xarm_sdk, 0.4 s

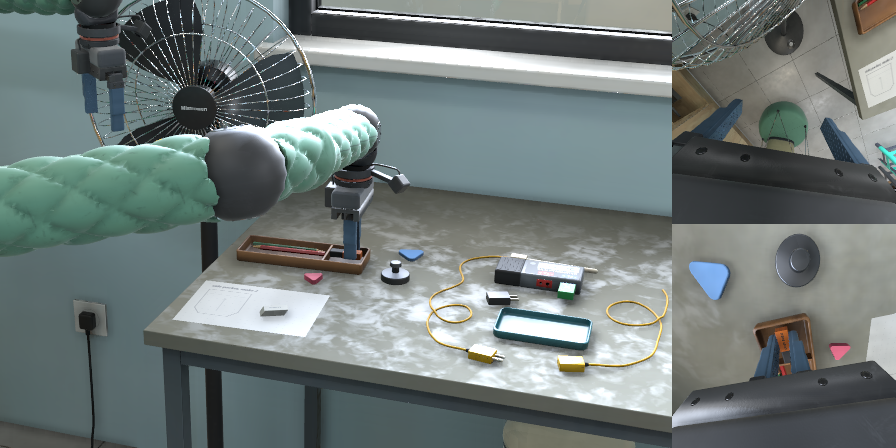R 946 -141 29, 0 -1 -100, -72 -69 0, 15. L 627 139 239, 0 0 -100, 0 -100 0, 110. Camera -4 -1600 776, 49 79 -37, 85 -53 1
right.set_servo_cartesian([945.9, -141.1, 29.5, 179.8, -0.2, -46.1])
right.set_gripper_position(116)
left.set_servo_cartesian([626.7, 139.3, 239.4, -179.9, 0.1, 0.1])
left.set_gripper_position(850)

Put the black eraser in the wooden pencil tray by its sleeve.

right.set_servo_cartesian([944.9, -141.4, 20.8, 179.9, -0.3, -46.1])
right.set_gripper_position(1)
left.set_servo_cartesian([626.4, 139.4, 239.5, -179.9, 0.1, 0.1])
